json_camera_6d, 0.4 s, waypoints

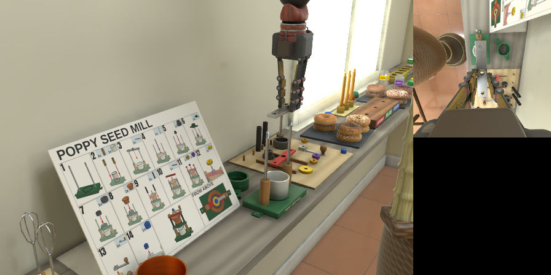R 218 -95 1054, 1 93 37, -79 -22 58, 25. Base. Camera 564, -1 -93 -36
{"arm": {"position": [0.218, -0.095, 1.054], "rotation": [-0.618, 0.296, -0.728, -0.786, -0.216, 0.579], "gripper": 0.025}, "base": [0.000, 0.000, 0.000]}

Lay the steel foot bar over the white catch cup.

{"arm": {"position": [0.198, -0.079, 1.016], "rotation": [-0.625, 0.283, -0.728, -0.781, -0.217, 0.586], "gripper": 0.017}, "base": [0.000, 0.000, 0.000]}
